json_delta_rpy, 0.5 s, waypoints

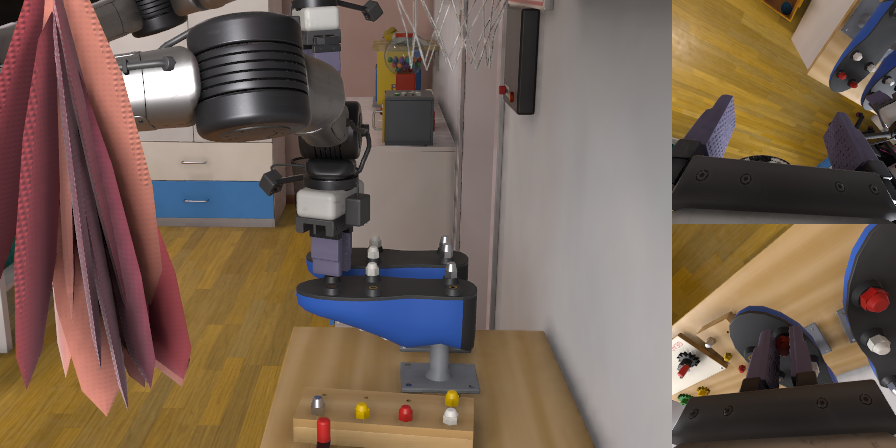R 522 11 152, 0 0 -100, 56 83 0, 14. L 544 297 361, 5 -4 -100, 13 -99 4, 94. Camera 375 -1044 500, 14 95 -27, 99 -15 -1

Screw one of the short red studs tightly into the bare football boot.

{"right": {"position": {"x": 1.0, "y": -0.1, "z": 1.0}, "rotation": {"roll": 0.3, "pitch": -0.3, "yaw": -44.4}, "grip": 0.12}, "left": {"position": {"x": 0.2, "y": -0.1, "z": 0.2}}}
